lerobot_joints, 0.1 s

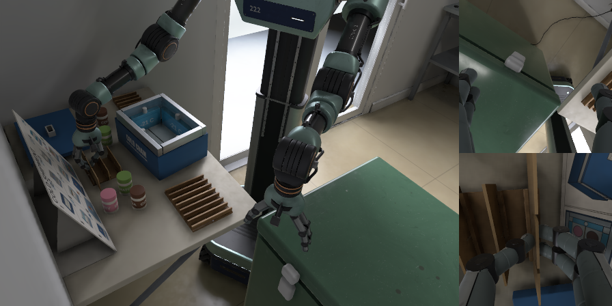R joints 29 20 44 16 -69 15, 558 -450 905, 11 -6 -99, 86 -49 12, 0, tips 0 -8 145, 12 9 146, -12 8 146. L joints 50 0 47 0 -98 90, 656 238 1086, 0 0 -100, 0 -100 0, 126, tips 0 75 145, 12 -74 147, -12 -74 147. Torso joints 942. Base. Camera 1222 328 1806, -70 -28 -66, -43 90 7
{"right_j1.pos": 29.4, "right_j2.pos": 20.4, "right_j3.pos": 44.2, "right_j4.pos": 16.4, "right_j5.pos": -68.9, "right_j6.pos": 15.4, "right_grip.pos": 0, "right_thumb_x.pos": 0.0, "right_thumb_y.pos": -8.4, "right_thumb_z.pos": 145.1, "right_index_x.pos": 11.5, "right_index_y.pos": 8.8, "right_index_z.pos": 146.1, "right_middle_x.pos": -11.5, "right_middle_y.pos": 8.3, "right_middle_z.pos": 146.3, "left_j1.pos": 50.4, "left_j2.pos": 0.0, "left_j3.pos": 47.3, "left_j4.pos": 0.0, "left_j5.pos": -97.6, "left_j6.pos": 90.0, "left_grip.pos": 100, "left_thumb_x.pos": 0.0, "left_thumb_y.pos": 75.1, "left_thumb_z.pos": 145.4, "left_index_x.pos": 11.5, "left_index_y.pos": -74.1, "left_index_z.pos": 146.5, "left_middle_x.pos": -11.5, "left_middle_y.pos": -74.1, "left_middle_z.pos": 146.5, "t1.pos": 942.3, "forward.pos": 0.0, "left.pos": 0.0, "turn_left.pos": 0.0}

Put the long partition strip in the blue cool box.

{"right_j1.pos": 29.4, "right_j2.pos": 20.5, "right_j3.pos": 44.4, "right_j4.pos": 16.5, "right_j5.pos": -69.1, "right_j6.pos": 15.4, "right_grip.pos": 0, "right_thumb_x.pos": 0.0, "right_thumb_y.pos": 6.6, "right_thumb_z.pos": 138.1, "right_index_x.pos": 11.5, "right_index_y.pos": -2.2, "right_index_z.pos": 142.1, "right_middle_x.pos": -11.5, "right_middle_y.pos": -1.7, "right_middle_z.pos": 142.3, "left_j1.pos": 50.3, "left_j2.pos": 0.0, "left_j3.pos": 47.4, "left_j4.pos": 0.0, "left_j5.pos": -97.6, "left_j6.pos": 90.0, "left_grip.pos": 100, "left_thumb_x.pos": 0.0, "left_thumb_y.pos": 75.2, "left_thumb_z.pos": 145.4, "left_index_x.pos": 11.5, "left_index_y.pos": -74.1, "left_index_z.pos": 146.5, "left_middle_x.pos": -11.5, "left_middle_y.pos": -74.1, "left_middle_z.pos": 146.5, "t1.pos": 942.3, "forward.pos": 0.0, "left.pos": 0.0, "turn_left.pos": 0.0}
